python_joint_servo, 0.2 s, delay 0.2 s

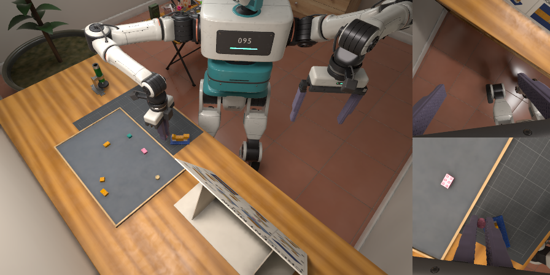R joints 104 66 -107 121 -88 83 -16, 381 -288 862, 0 0 -100, -94 34 0, 14. L joints 135 36 -114 86 -56 98 -135, 462 213 1099, 0 0 -100, 0 -100 0, 128. Torso joints 304. Base. Camera 986 -76 1665, -60 -5 -80, -7 100 0
right.servo_j([1.807, 1.152, -1.873, 2.113, -1.532, 1.453, -0.285])
right.gripper.move(0.014)
left.servo_j([2.354, 0.633, -1.987, 1.507, -0.969, 1.703, -2.361])
left.gripper.move(0.128)
torso.move(0.304)
base.move(0.000, 0.000, 0.000)

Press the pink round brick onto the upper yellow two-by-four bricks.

right.servo_j([1.780, 1.077, -1.849, 2.190, -1.537, 1.435, -0.436])
right.gripper.move(0.000)
